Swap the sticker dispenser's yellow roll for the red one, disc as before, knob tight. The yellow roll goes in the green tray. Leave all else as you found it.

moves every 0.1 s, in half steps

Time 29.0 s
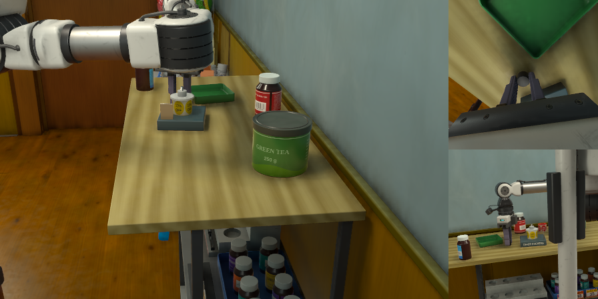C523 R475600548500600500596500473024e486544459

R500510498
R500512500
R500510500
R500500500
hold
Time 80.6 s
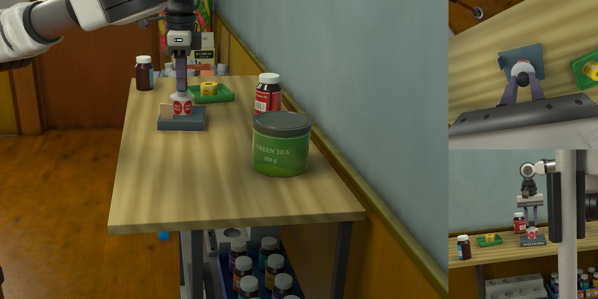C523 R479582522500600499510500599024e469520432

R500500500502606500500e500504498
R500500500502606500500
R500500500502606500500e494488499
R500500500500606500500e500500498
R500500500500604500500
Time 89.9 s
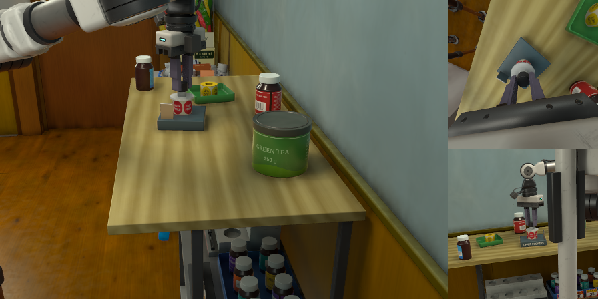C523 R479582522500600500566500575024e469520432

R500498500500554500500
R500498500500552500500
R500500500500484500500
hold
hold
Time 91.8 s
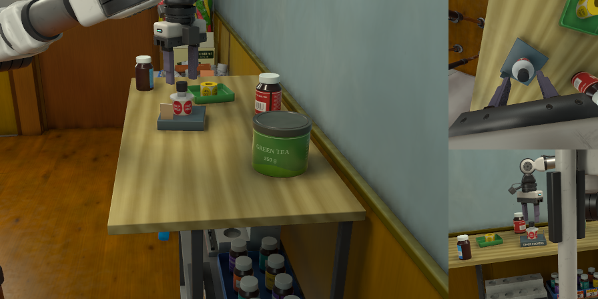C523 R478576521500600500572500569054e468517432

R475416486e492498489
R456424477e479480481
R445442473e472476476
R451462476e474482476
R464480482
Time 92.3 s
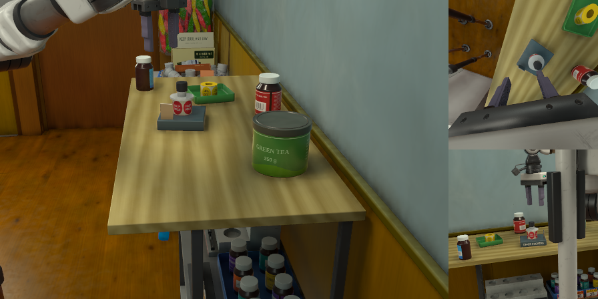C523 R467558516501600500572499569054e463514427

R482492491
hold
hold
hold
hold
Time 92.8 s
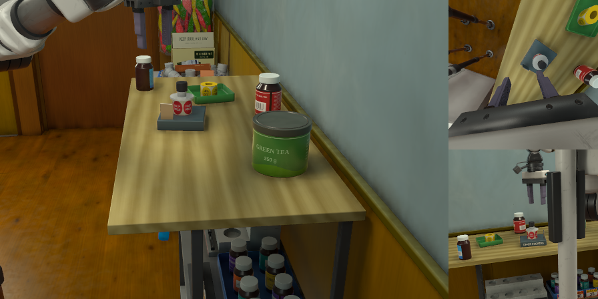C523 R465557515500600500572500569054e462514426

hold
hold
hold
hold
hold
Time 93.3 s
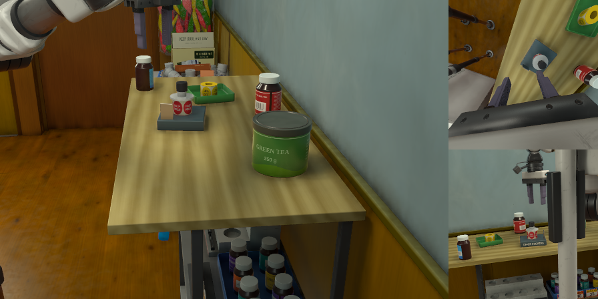C523 R465557515500600500572500569054e462514426

done
